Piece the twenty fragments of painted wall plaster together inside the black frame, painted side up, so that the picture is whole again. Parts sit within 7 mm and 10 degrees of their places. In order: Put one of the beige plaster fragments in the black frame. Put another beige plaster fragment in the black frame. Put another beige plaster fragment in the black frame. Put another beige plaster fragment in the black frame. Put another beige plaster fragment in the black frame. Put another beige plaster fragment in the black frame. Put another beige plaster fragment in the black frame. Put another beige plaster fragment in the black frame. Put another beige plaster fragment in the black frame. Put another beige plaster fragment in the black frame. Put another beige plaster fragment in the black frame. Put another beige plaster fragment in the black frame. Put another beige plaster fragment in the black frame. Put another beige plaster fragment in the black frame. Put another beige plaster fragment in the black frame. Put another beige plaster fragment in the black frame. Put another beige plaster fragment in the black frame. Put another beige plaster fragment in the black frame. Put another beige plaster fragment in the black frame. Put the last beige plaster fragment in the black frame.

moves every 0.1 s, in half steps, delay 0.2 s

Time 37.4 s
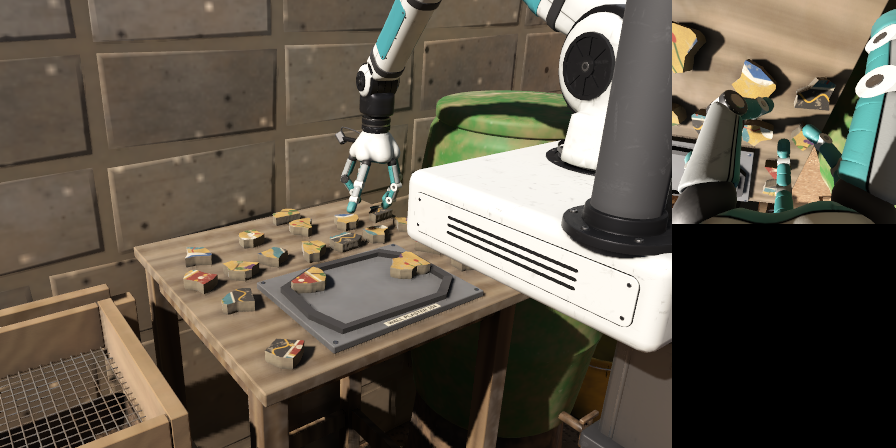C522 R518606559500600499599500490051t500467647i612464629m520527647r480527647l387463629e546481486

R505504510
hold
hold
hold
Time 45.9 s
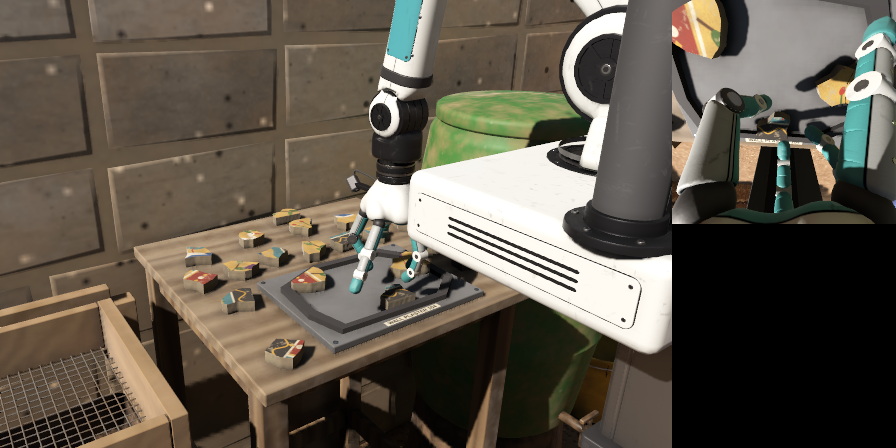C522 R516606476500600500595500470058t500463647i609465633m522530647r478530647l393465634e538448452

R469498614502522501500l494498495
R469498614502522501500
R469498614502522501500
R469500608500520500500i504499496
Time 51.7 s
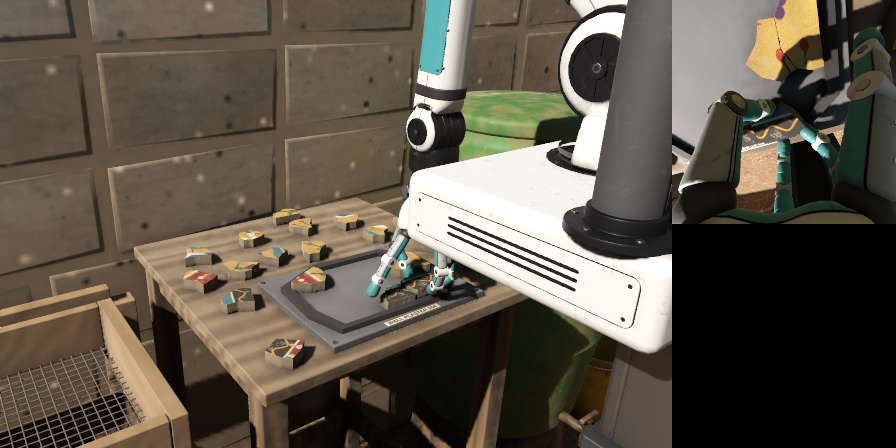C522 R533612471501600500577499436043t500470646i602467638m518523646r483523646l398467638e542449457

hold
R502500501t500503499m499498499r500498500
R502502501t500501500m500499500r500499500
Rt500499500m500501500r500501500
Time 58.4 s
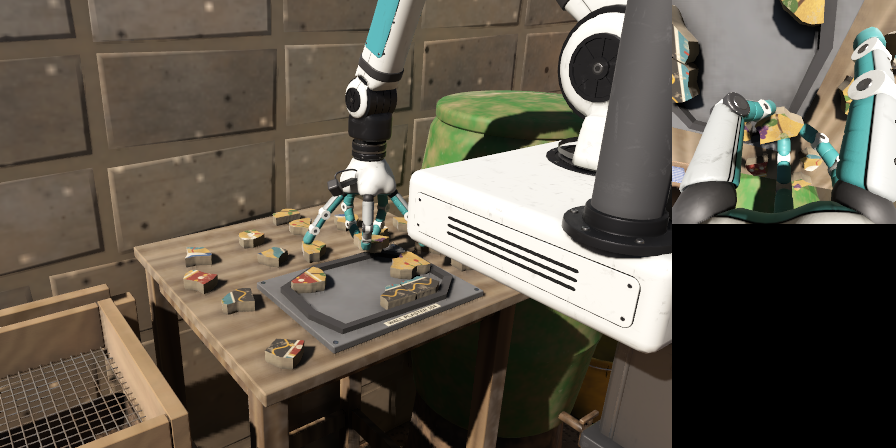C522 R513606501500600500503500600041t500471646i602467637m517523647r484522646l398467638e540453461

hold
hold
R501498498
hold
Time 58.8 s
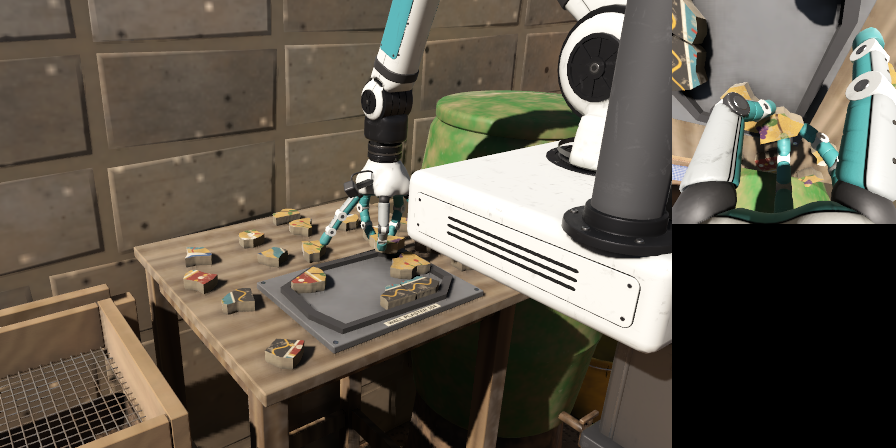C522 R516606501500600500503500600041t500471646i602467638m517522647r483522646l398467638e541453462

hold
R501498498
hold
hold
hold
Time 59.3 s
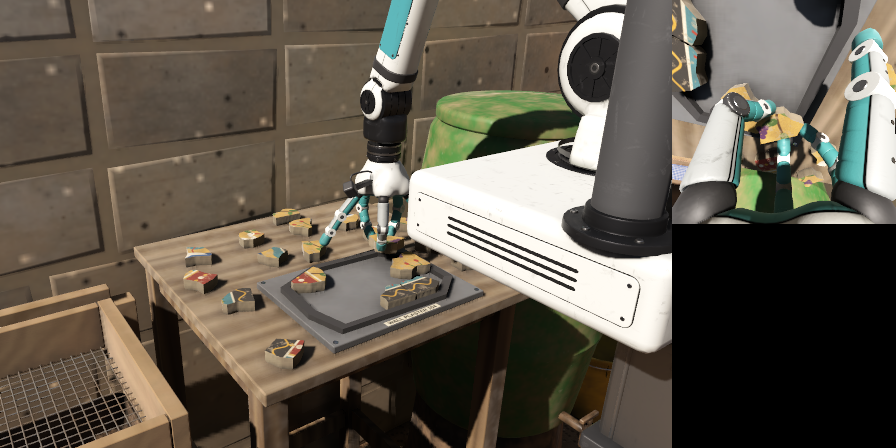C522 R516606501500600500503500600041t500471646i602467638m517522647r483522646l398467638e541453462

R504504499
R504510501500498500500
R502512501
R502510501
R505508497
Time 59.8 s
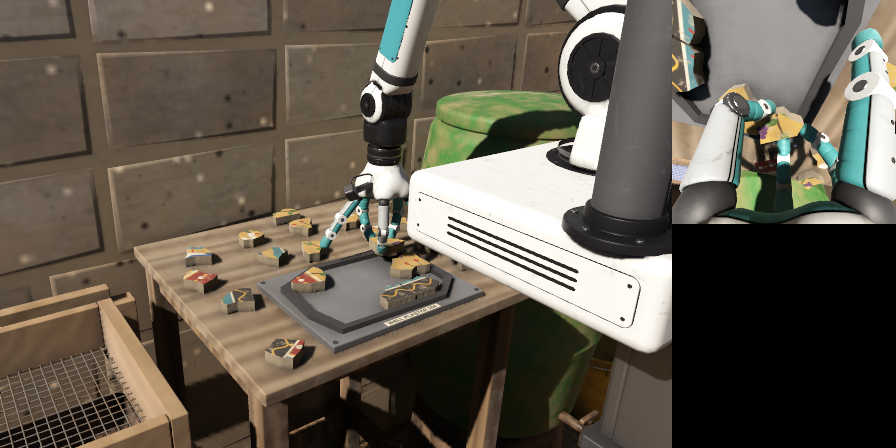C522 R516608501501600500503500600041t500471646i602467638m517522647r483522646l398467638e540454463

R509508499
R507512498
R503516499
R503512499
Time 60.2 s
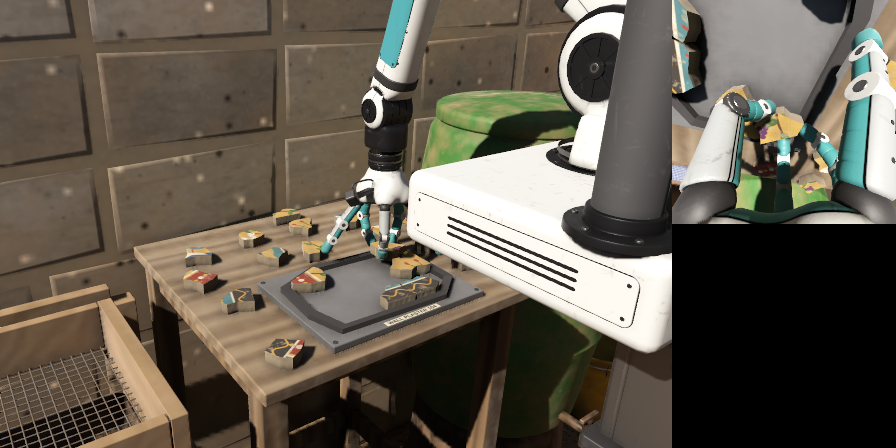C522 R517611501501600500503500600041t500471646i602467638m517522647r483522646l398467638e540456464

hold
hold
hold
Rt500502499m500499500r500499500
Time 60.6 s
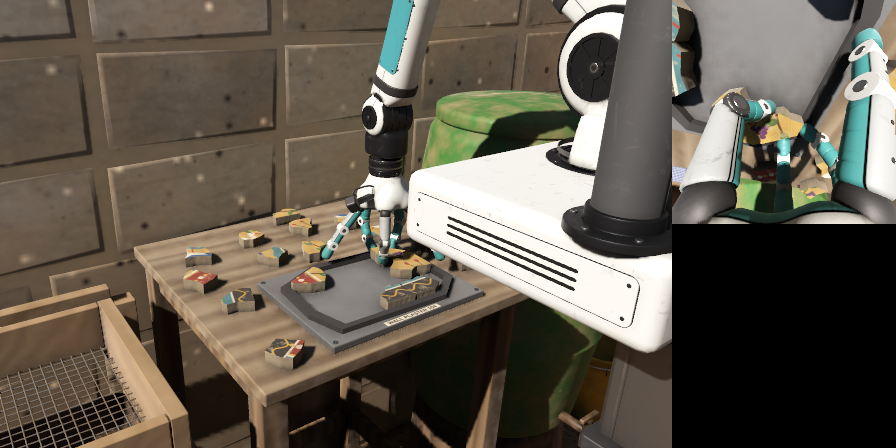C522 R517613501501600500503500600041t500471646i602467638m517522647r483522646l398467638e539457465

R500500500t500499500m499500500r500499500
Rm500501500r500501500
Rt500499500m501501500r499501500
R503496499t500499500
R503492499t500499500m502501500r499502500
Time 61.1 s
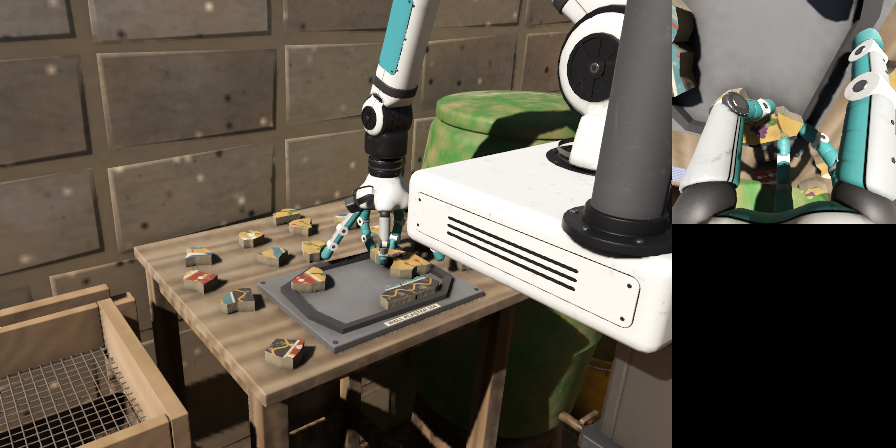C522 R517613501501600500503500600042t500469647i602467638m517523647r483523647l398467638e539457465

R503480499t500495500i503499498m503505500r497504500l497499498
R499470502t500494500i507498495m504507500r496506500l493498495
R486468517499502502500i508498493r496506500l492497494
R469474536499506502500t500497500i507498494l493497494
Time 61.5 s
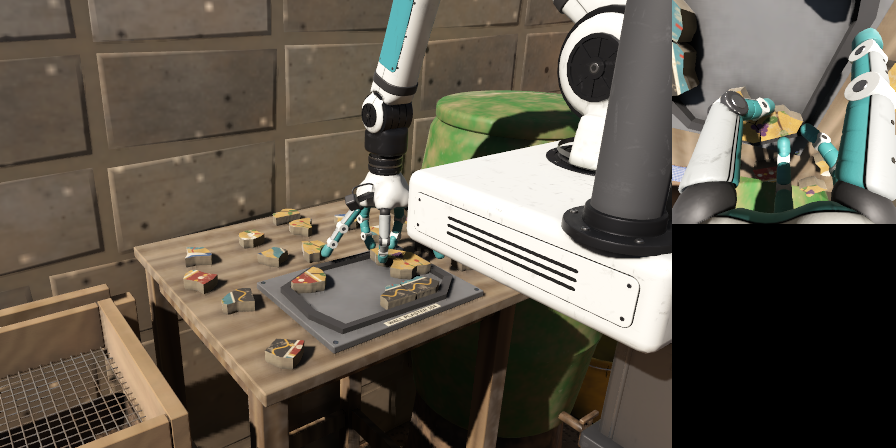C522 R517610501501600500503500600049t500466647i603466637m520526647r481526647l397467637e540455463

R450486557500512500500i505498495l495498496
R435496569500514500500
R429498576500514500500i502499498l498500498
R429498576500516500500
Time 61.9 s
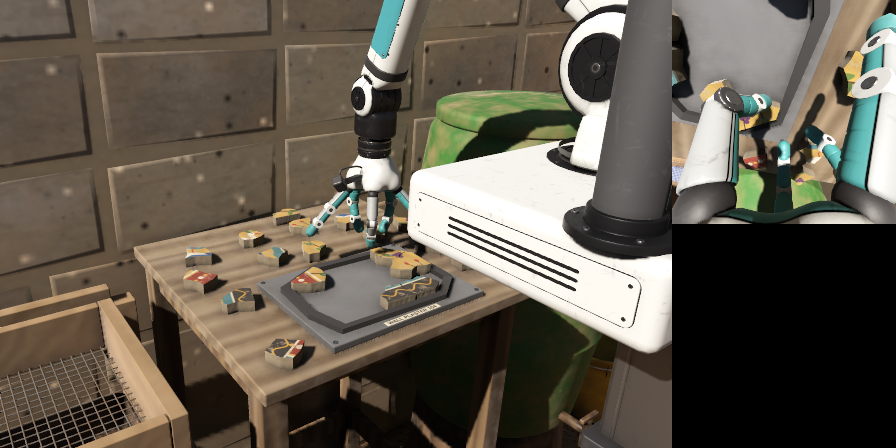C522 R508606511500600500509500600059t500462647i611464631m522530647r478530647l388464630e537458465

R431498574502516501500
R431498574502514501500
R431498576501514503500
R431500574501514503500
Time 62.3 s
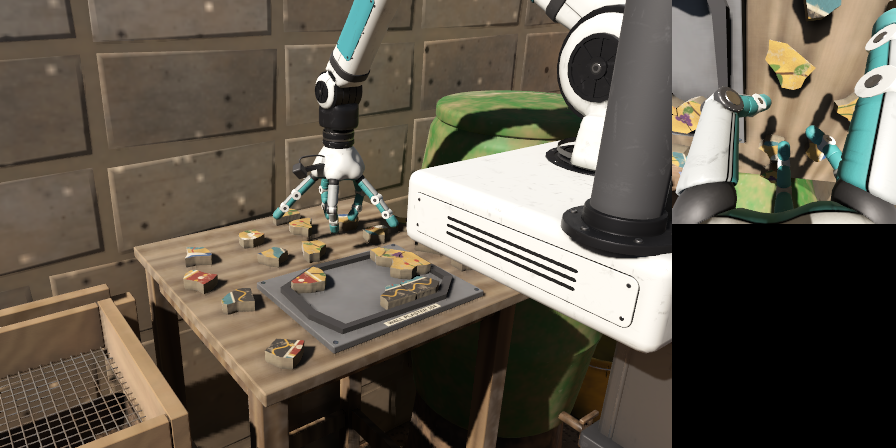C522 R493606527501600500520500598060t500462647i613463629m522530647r478531647l388464629e531470471

R444510562502512501500
R460520546502510501500
R480516523
R496504507
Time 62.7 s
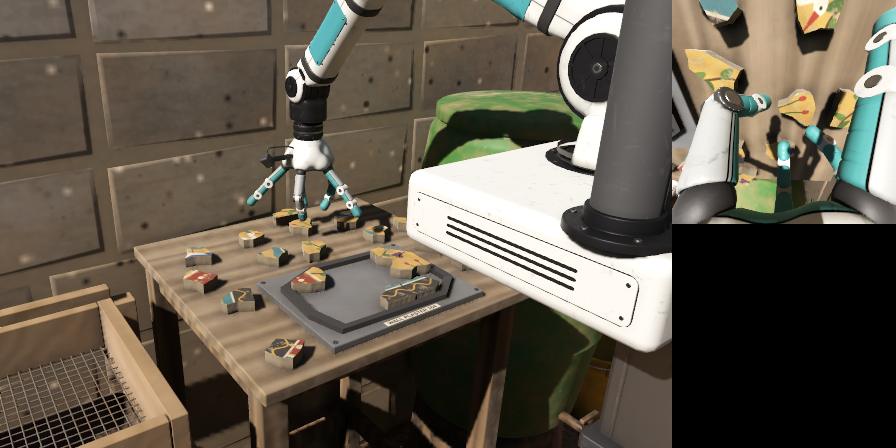C522 R479608542501600500530500596060t500462647i613463629m522530647r478531647l387464629e525484477

hold
hold
hold
hold
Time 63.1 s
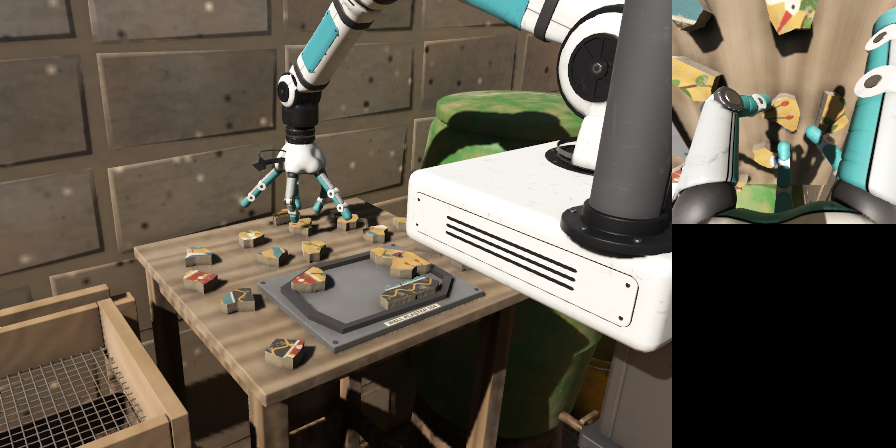C522 R477609544500600500531500595060t500462647i613463629m522530647r478531647l387464629e525485477

R503518499
R503534499500502500500
R503532499
R503520499
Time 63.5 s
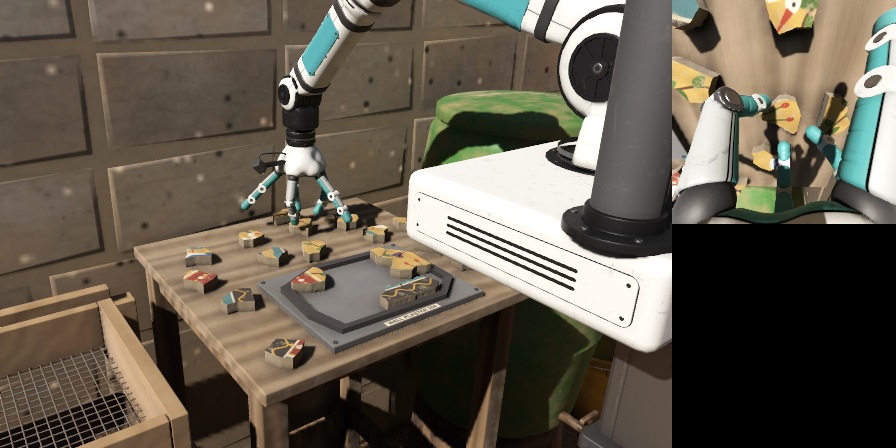C522 R477613544500600500531500595060t500462647i613463629m522530647r478531647l387464629e524488478

R503508499
hold
hold
Rt500502500m498498500r501499500
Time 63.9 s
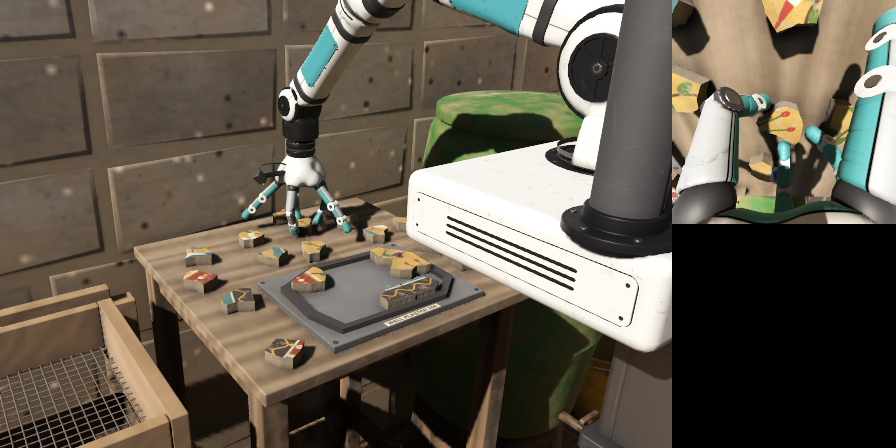C522 R477616544500600500532500595060t500462647i613463629m522530647r478531647l387464629e524490479

Rt500505500m496495500r503496500
Rt500509500m495493500r505493500
Rt500510500m494491500r506491500
Rt500511500m493491500r507490500
Rt500501499m498498499r501499499
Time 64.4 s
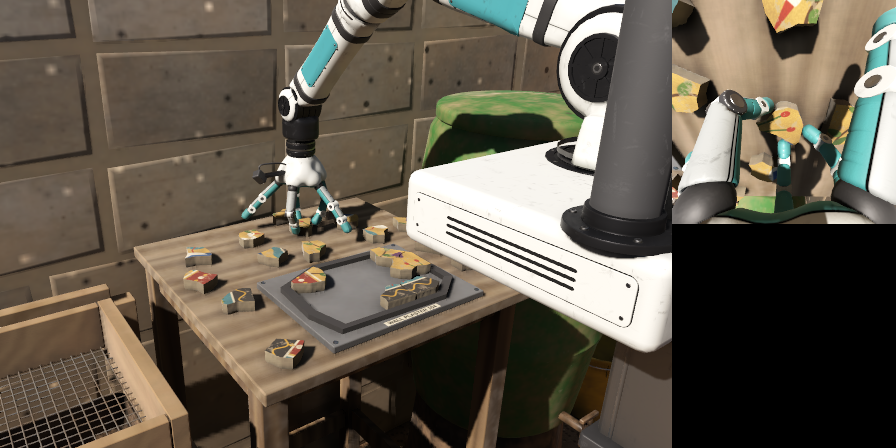C522 R477616544500600500532500595046t500470647i613463629m518525647r481525647l387464629e524490479

Rt500503497i496501503m497497497r502500498l503501503
Rt500503497i494502505l504501504
R502494501i494502505l505501504
R502472501i496502504r503500499l506502505
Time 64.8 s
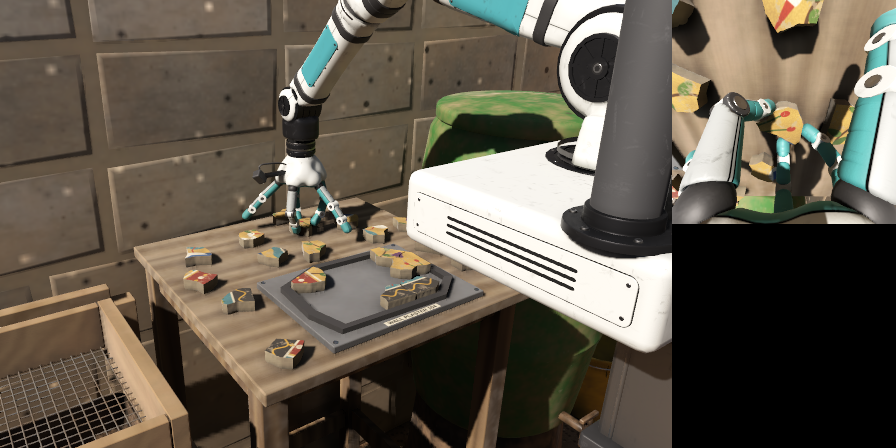C522 R477616544500600500532500595045t500470646i610464632m518525647r481524647l389464631e524490479

R506450496i496502504l506502505
R511446472500504500500i495502504l505502504
R518456445500506500500i497501502l504501503
R528474414500510500500
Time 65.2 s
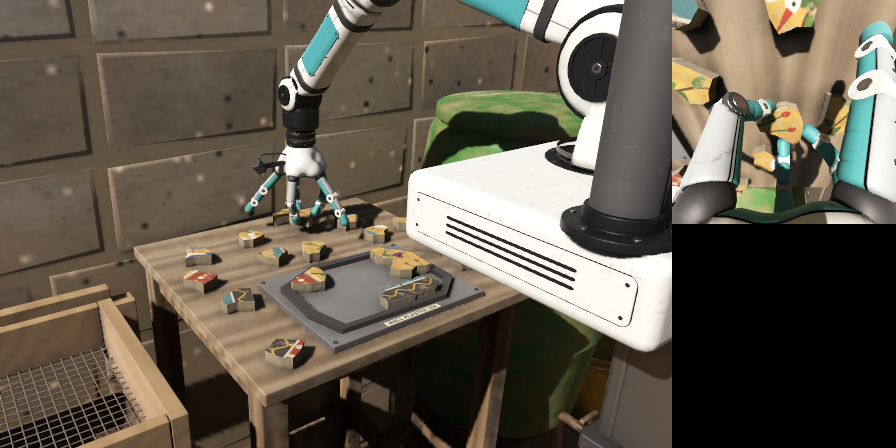C522 R478608542500600500533500594045t500470646i605466636m518525647r482525646l396466636e525483476

R535490394498514499500i499500501
R535498385498514499500
R535498385500514500500
R535498385500514500500i501500499
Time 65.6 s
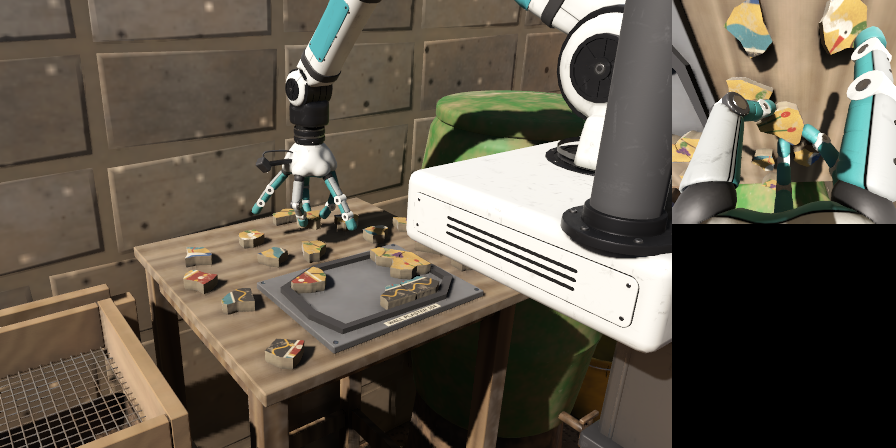C522 R484605521500600500541500591045t500470646i603467638m518525647r482525646l398467638e527467467

R537498386498514499500
R537498386497514501500
R537498386497514501500i499500500
R537498386498514499500
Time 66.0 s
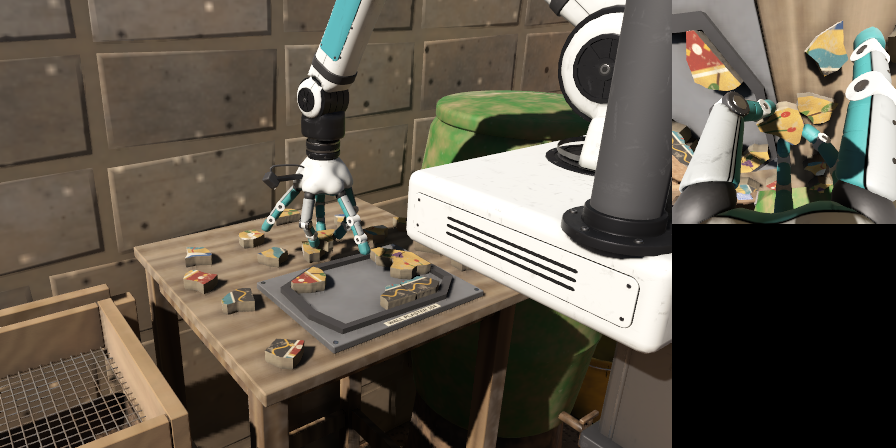C522 R491605496500600500551500586045t500470646i603467637m518525647r482525646l398467638e529456456

R536498390500514500500
R530502407500512500500
R525504430498508499500
R514504463498504499500
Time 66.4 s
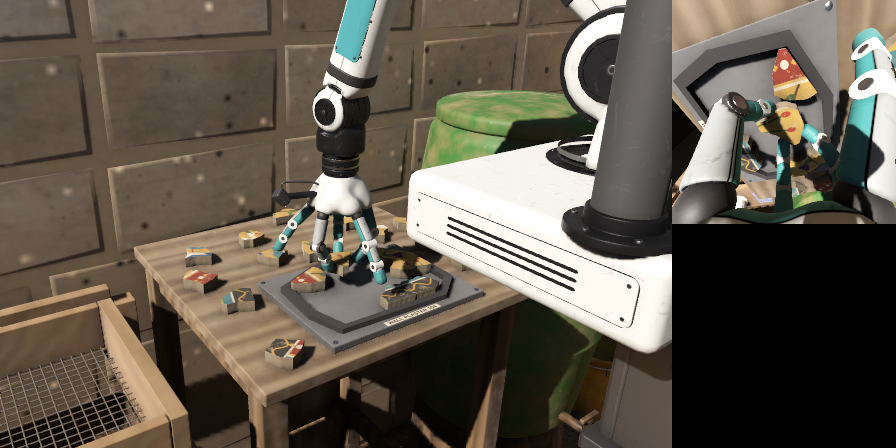C522 R498606472500600501559499581045t500470646i602467638m518525647r482525646l398467638e529449446

hold
hold
hold
R503502499500504500500
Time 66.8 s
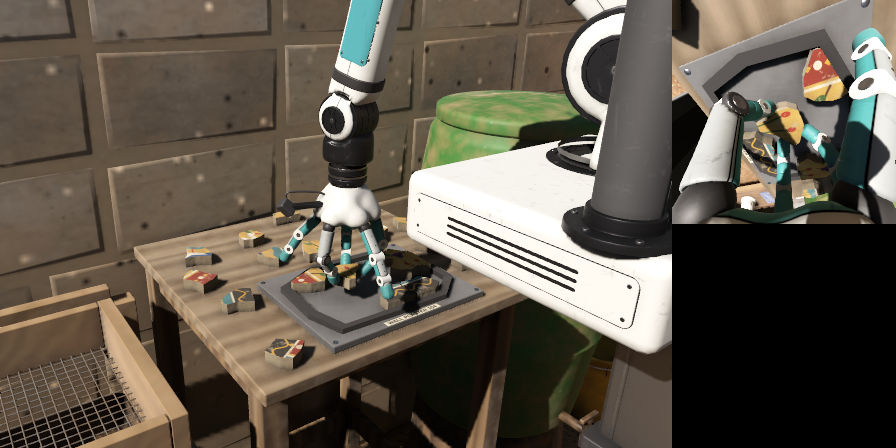C522 R500606468500600500561500580045t500470646i602467638m518525647r482525646l398467638e529449445

R501508498500506500500
R501512498
R502514501500502500500
R502520501
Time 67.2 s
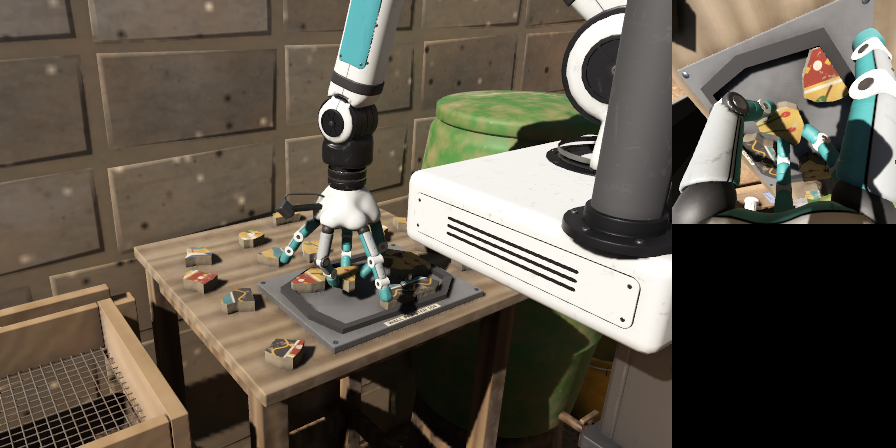C522 R499608467500600500563500578045t500470646i602467638m518525647r482525646l398467638e527450446

R503524499
R503516499
hold
hold
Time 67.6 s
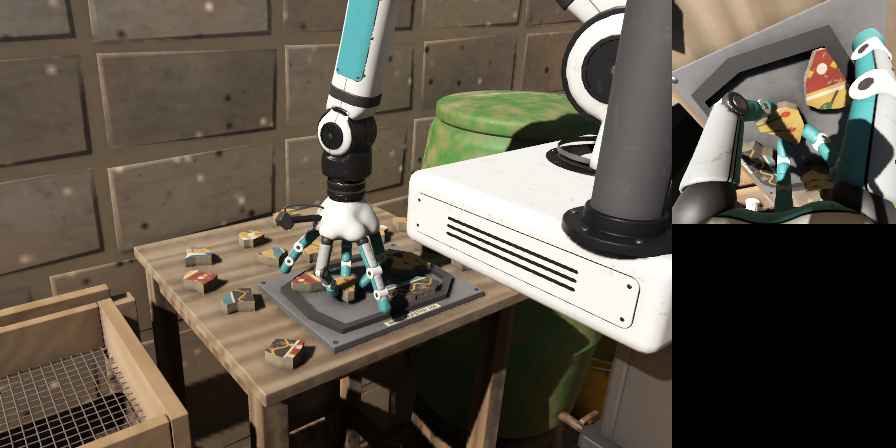C522 R499613468501600500563500577045t500470646i602467638m518525647r482525646l398467638e525453448

R504498499
Rt500502500m497497499r502500500
R502500501t500501500m499499500r501500500
R502500501t500499500m500501500r500501500
hold
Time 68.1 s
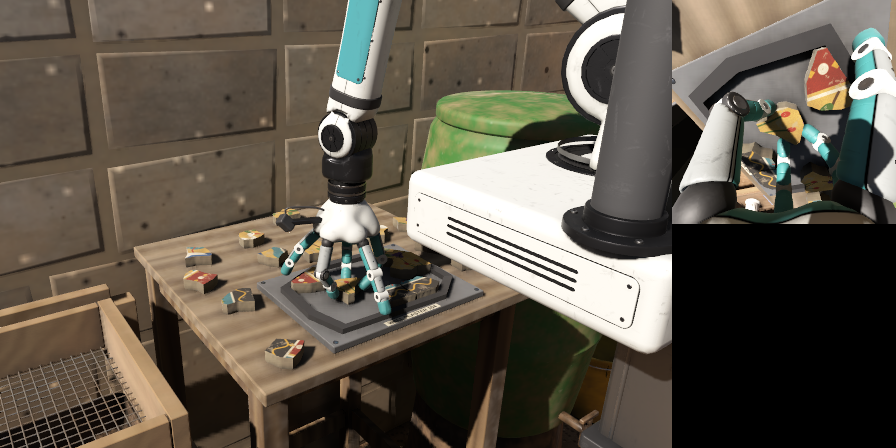C522 R499613468500600500563500578045t500470647i602467638m519525647r481525647l398467638e525453448

Rt500499500m501501500r499501500
R503496499t500499500r499501500
R503492499t500498500m501502500r499502500
R503478499
R501466504499498502500t500498500i504499498r500501500l497499497
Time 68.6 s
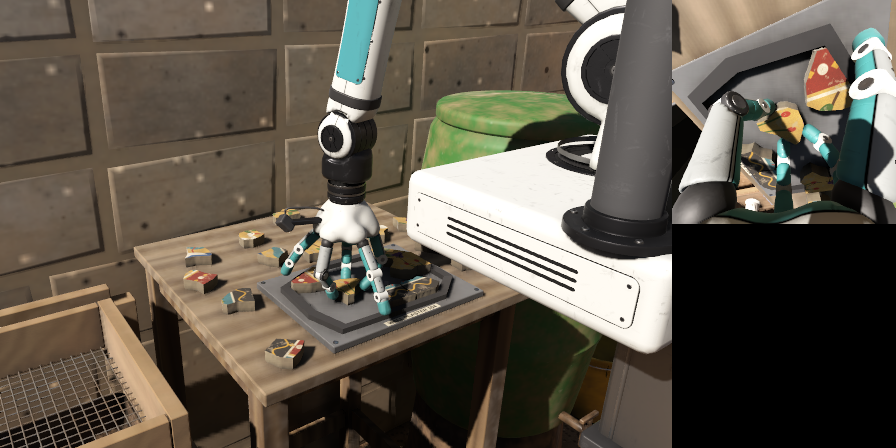C522 R499613468500600500563500578048t500469647i602467638m520526647r481526647l398467638e525453448

R493466527499490502500i507498495l493498495
R484474556500482500500i508498494m500500499l492497493
R474486586500472500500l493498494
R466496609500464500500i506498494l497499497
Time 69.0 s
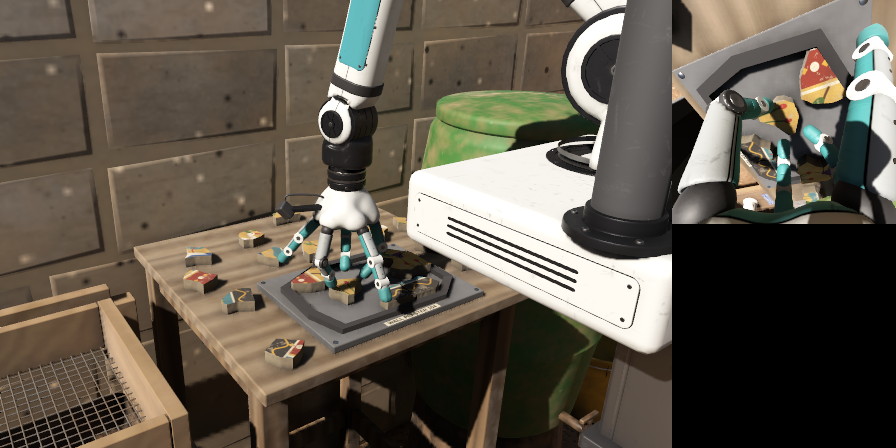C522 R498607472500600500559500581052t500467647i607465634m520528647r480527647l393465634e529450447

R463500618500460500500i504499496l496499496
R463498618500460500500i504499496l496499496
R464498617502460501500
R464498617502460501500
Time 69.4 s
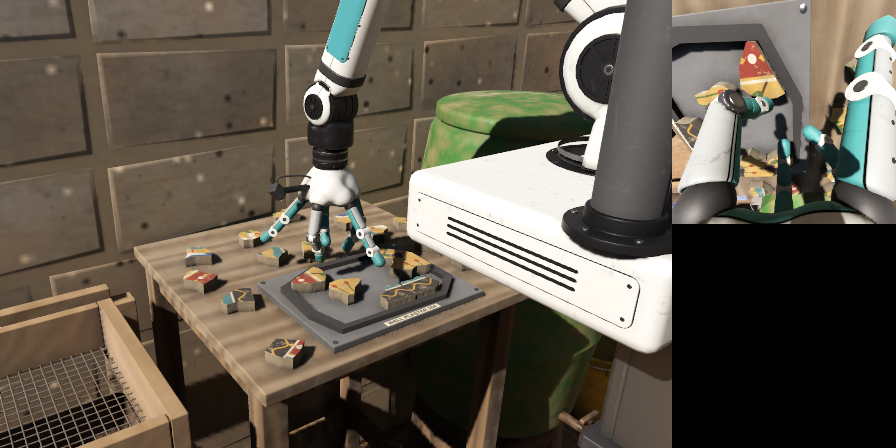C522 R491606495500600499536501593052t500466647i609465633m520527646r480527647l392465633e528458458

R464498617502460501500
R462498616502460501500i504498496
R462498616502460501500
R464498617502462501500l496499496
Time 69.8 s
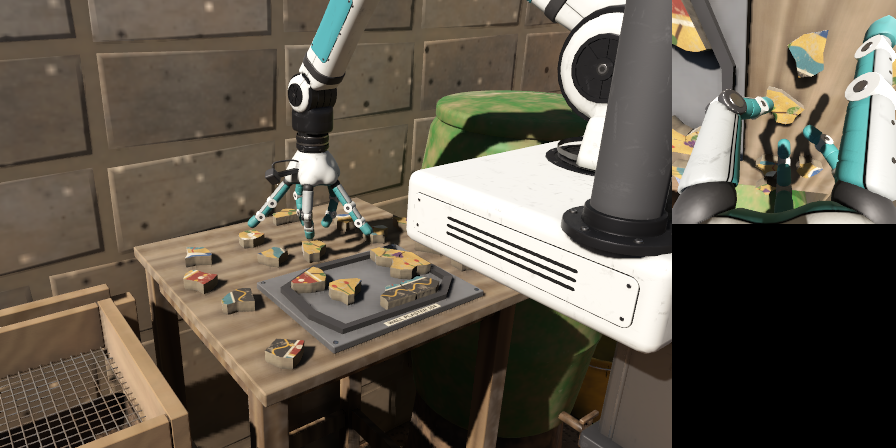C522 R482606521500600499506501600052t500466647i610465632m520527646r480527647l392465634e526470469

R466496609502464501500
R470496599502468501500
R471504587501472503500
R476516574501476503500l496498497
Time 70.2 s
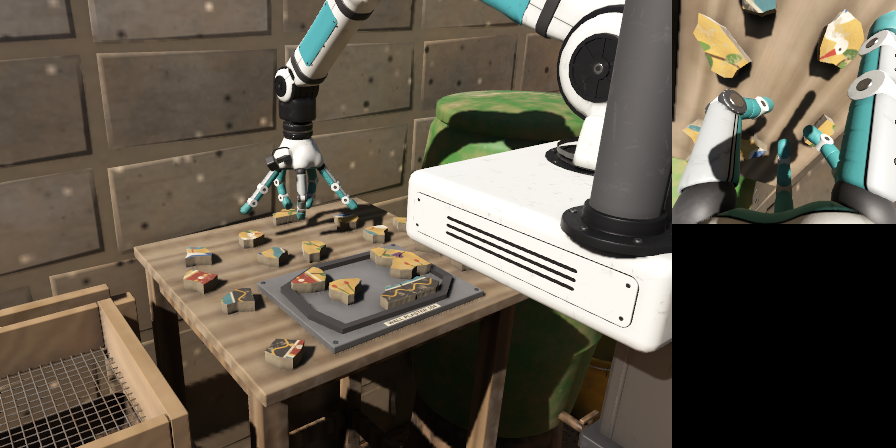C522 R475606545501600499478501597052t500466647i612464630m520527646r480527647l392465634e524489478

R485520552502482501500
R494510525l496499496
Rl497499497
hold
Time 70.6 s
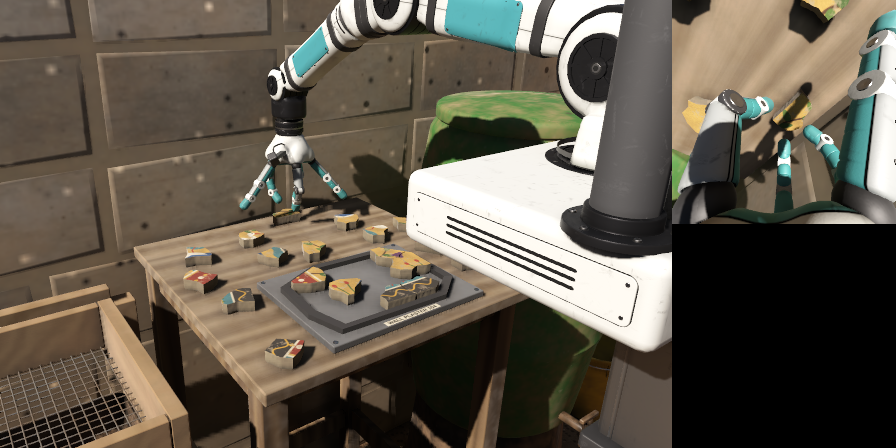C522 R470610559501600499462501593052t500466647i612464630m520527646r480527647l390464632e523506482

hold
R499516502t500501500i501500499
R496532505t500505498m498497499r502497499l501500501
R499532502500498500500t500501500m499499500r501499500l499500500
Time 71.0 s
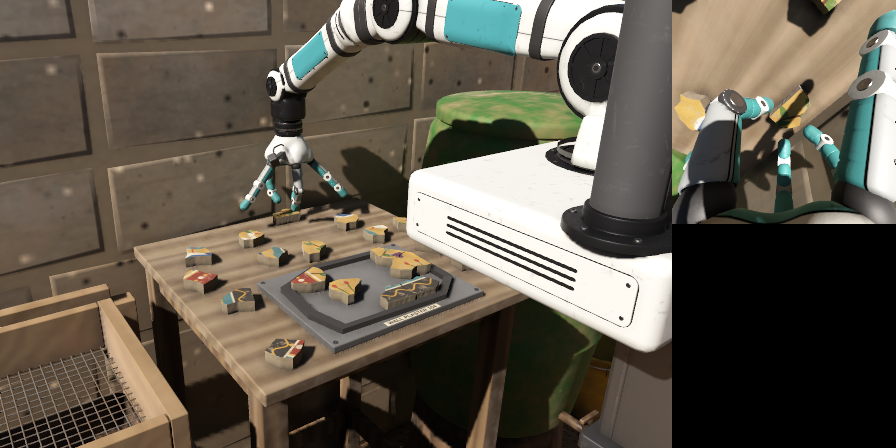C522 R470610560500600500463500593052t500466647i612464630m520527646r480527647l388463629e523507483

R502520501t500503499m498498499r502498499l500500501
R503508499t500507498i499500500m496495498r504494498l503501503
Rt500499501i503499497m500500501r500500501l500500499
Rt500497501m501501501l499500499
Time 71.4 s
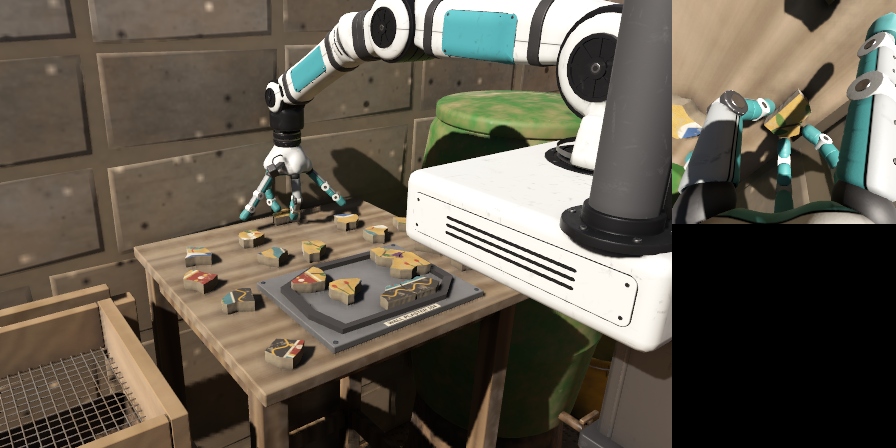C522 R469616560501600500462501592046t500470646i610464632m519526646r482525646l388464630e523514483

Ri504499496r498503501
Rt500501500i503499497m500499500r501499500
Rt500506500m497496500r503495500
Rt500509500m495493500r505492500
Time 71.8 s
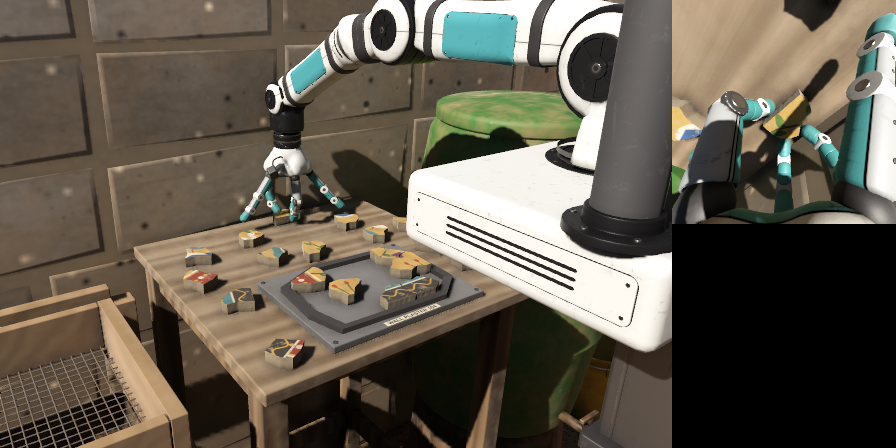C522 R469616560501600500462500592047t500468646i610464632m519526646r482525647l390464632e523513483

Rt500511500m494491500r507491500
Rt500505500m498497500r501499499
Rt500503498i501500499m498499498r502498498l499499499
Ri499500501r502497497l501500501
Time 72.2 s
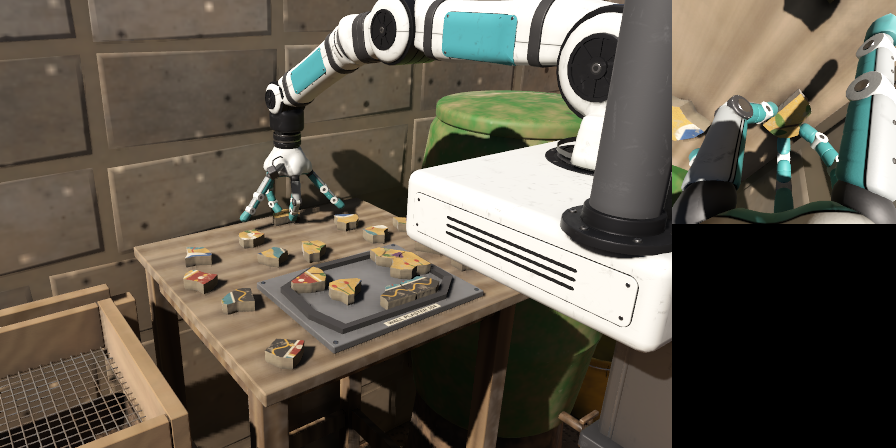C522 R469616561500600500462500592036t500475648i610464632m516522648r484521648l390464632e523513483

Rt500502497i498500502l502500502
R503494499i498500501r503497498l503501502
R503472499
R505450497499498502500i499501501m499498499l502501502
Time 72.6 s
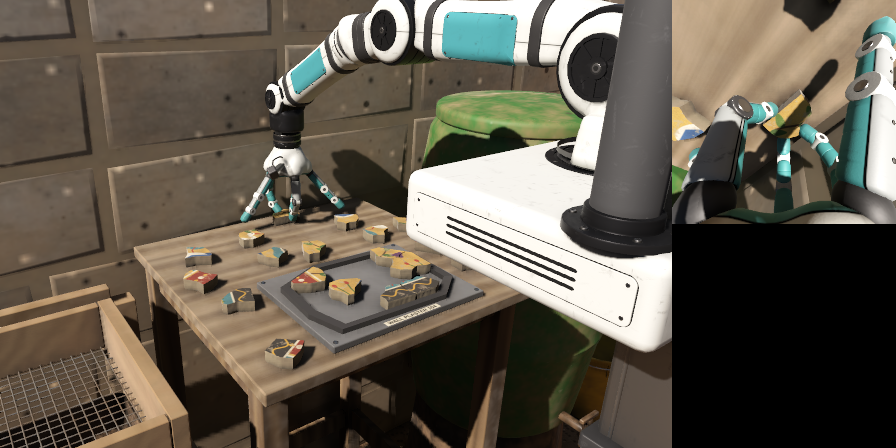C522 R469616560501600500462500592038t500474646i608465633m516522647r484521647l391464633e523513483

R512446483499480502500i496502503l505502504
R521456467500456500500
R529474449500434500500r502498499l501500501
R535490438500418500500i497501502l501500500
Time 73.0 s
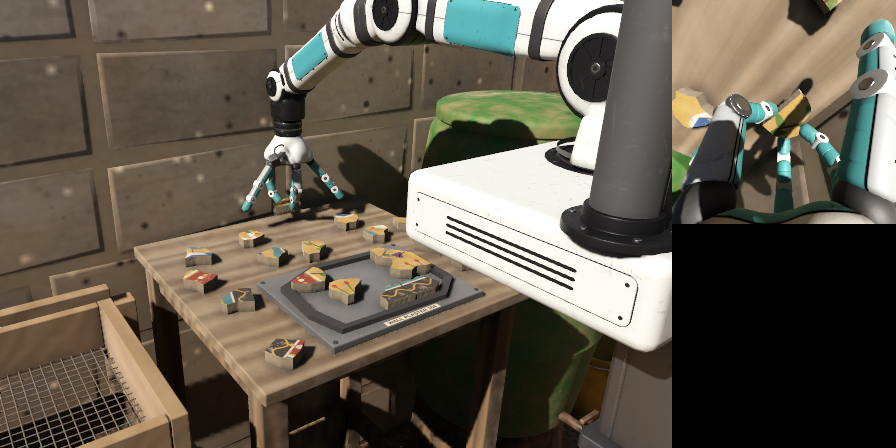C522 R471607558500600500452500588038t500474646i605466636m517522646r484521647l395466636e524499481

R537498432500410500500
R538498435500408500500t500503499i499500501l500500499
R538498435499408497500l501500501
R539496433499408497500
